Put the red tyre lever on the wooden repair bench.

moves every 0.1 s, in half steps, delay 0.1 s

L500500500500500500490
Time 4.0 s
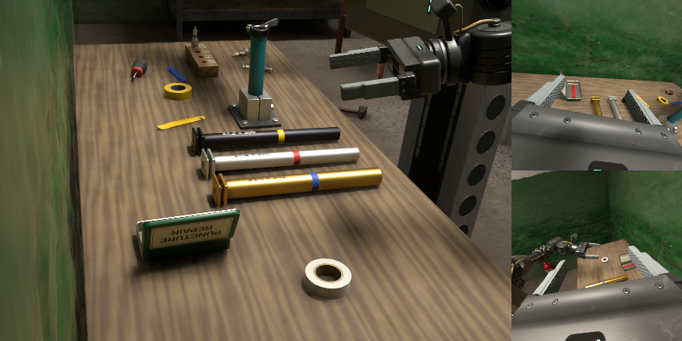C530 R520519517513519403401495486110e469530621 L533569440402521499499499600110e652580415

L490506490500498494500
L473516473502494486475
L454528454505490478500
L440538444505488470478
L432544442505486466500
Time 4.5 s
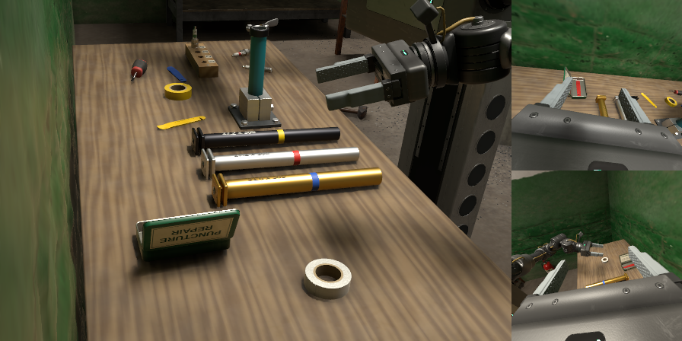C530 R520519517513519403401495486110e468530621 L526573434405531495494497600079e645578412

L428546443507484464482
L424550451507484464500
L421552459505484464483e378464496
L421556469505484464500e386444498
L423560477505484464492e388432504
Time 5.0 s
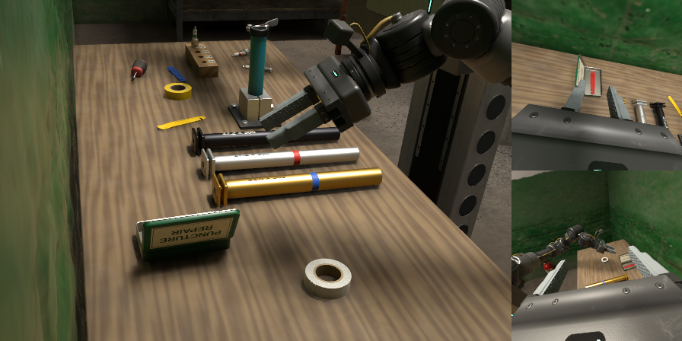C530 R520519517513519403401495486110e468530621 L507586422420558487481496598038e615574410

L426564491507484464500e387436514
L430570502507484464500e383436526
L438576508505484464500e389442534
L448582508505484466500e394450542
L462574503505488474500e419468539
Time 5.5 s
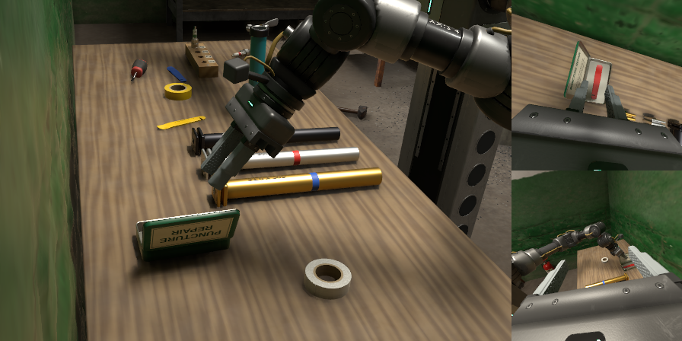C530 R520519517513519403401495486110e469530621 L489603421444581481467499594032e587558414

L474562497503492484500e449492528
L486540494
L494522496500498498500
hold
L498502502
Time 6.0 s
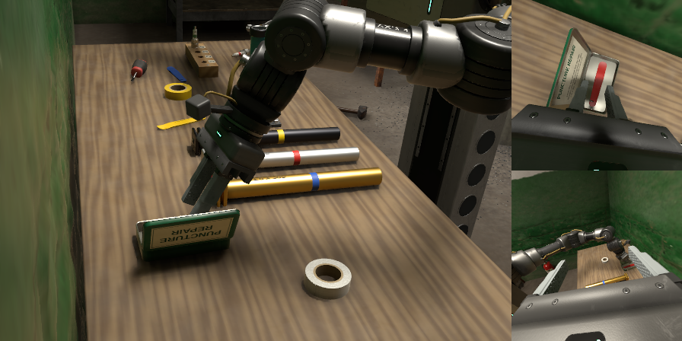C530 R520519517513519403401495486110e468530621 L484615420454586480462501592032e575555420

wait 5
L500500500
hold
hold
L494518500
L488534502
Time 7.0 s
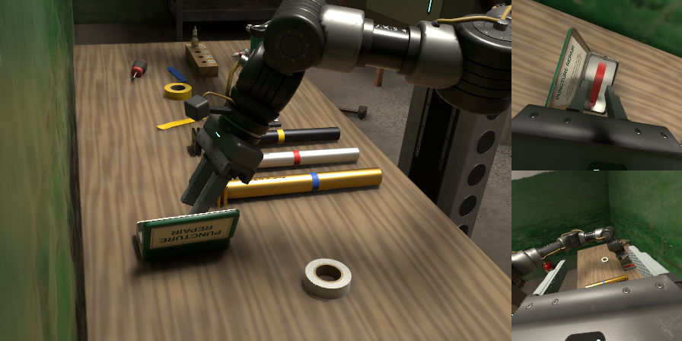C530 R520519517513519403401495486110e468530621 L484615420454586480462501592032e575555420

L484544499
L486540498
L490534498
L494526498
L496516498
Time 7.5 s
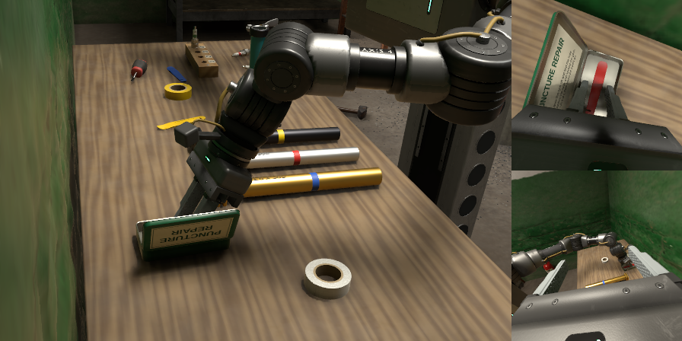C530 R520519517513519403401495486110e468530621 L481625419454586480462501592032e573560422

L498510500
hold
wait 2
L500500500500500500482
hold
hold
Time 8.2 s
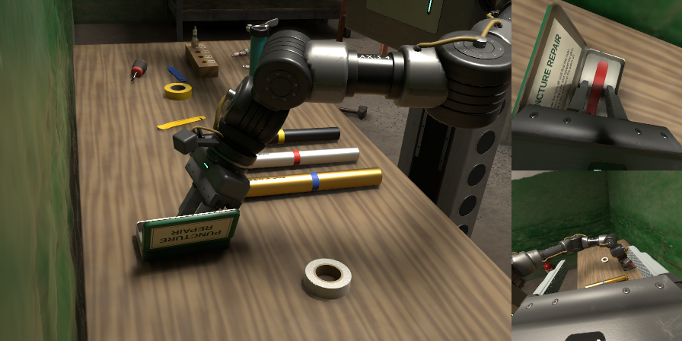C530 R520519517513519403401495486110e468530621 L480627419454586480462501592032e572561423

hold
hold
hold
L500490500
L500474502
L494452508
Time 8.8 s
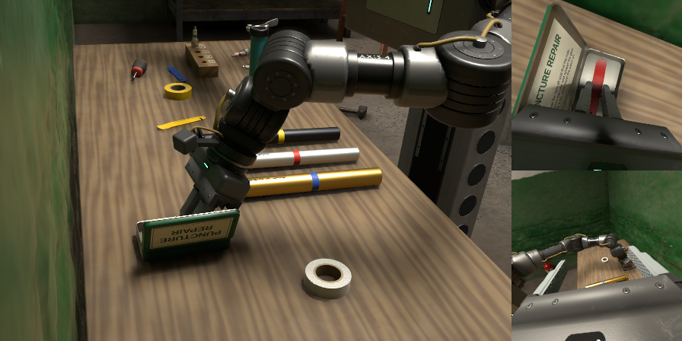C530 R520519517513519403401495486110e468530621 L480626419454586480462501592018e572561423

L485432518
L481436519
L490464512
hold
hold
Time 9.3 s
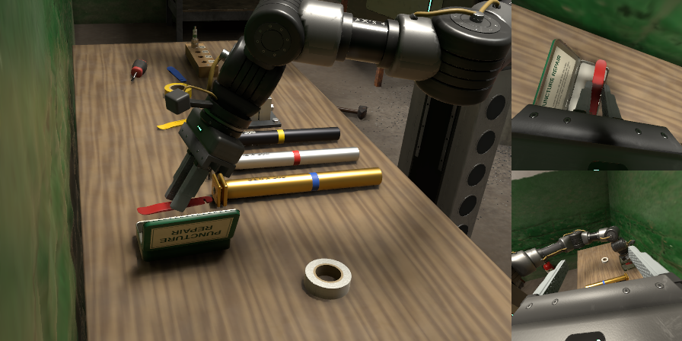C530 R520519517513519403401495486110e468530621 L477614422454586480462502592018e569554424

hold
L481498517500486500500
L465496537500470500500
L452496550500460500500
L452498550500460500500
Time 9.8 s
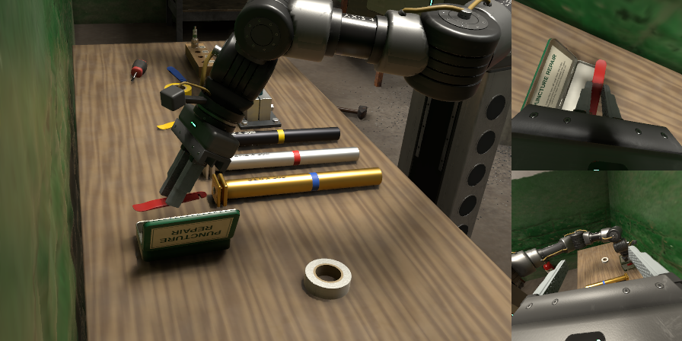C530 R520519517513519403401495486110e468530621 L474613425456586476454501589018e564554429

L454506548500460500500
L458518545498460500500
L469542535498462500500
L479558525498468500500
L490556512500482500500
